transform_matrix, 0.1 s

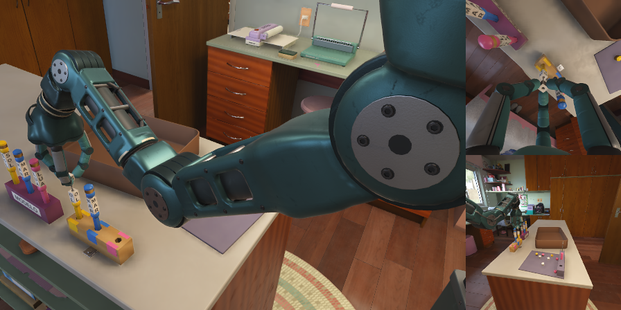R 608 -201 169, 0 0 -100, -100 -6 0, 13, tips 0 -15 152, 13 7 152, -13 7 152. Base. Camera 158 244 614, 20 -80 -56, -96 -28 6
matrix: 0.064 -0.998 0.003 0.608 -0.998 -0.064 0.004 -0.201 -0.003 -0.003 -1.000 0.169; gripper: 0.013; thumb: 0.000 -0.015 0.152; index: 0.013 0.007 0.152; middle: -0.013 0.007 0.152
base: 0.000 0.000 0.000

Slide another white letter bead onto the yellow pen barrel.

matrix: 0.064 -0.998 0.003 0.608 -0.998 -0.064 0.004 -0.201 -0.003 -0.003 -1.000 0.166; gripper: 0.000; thumb: 0.000 -0.011 0.150; index: 0.007 0.004 0.149; middle: -0.007 0.004 0.149
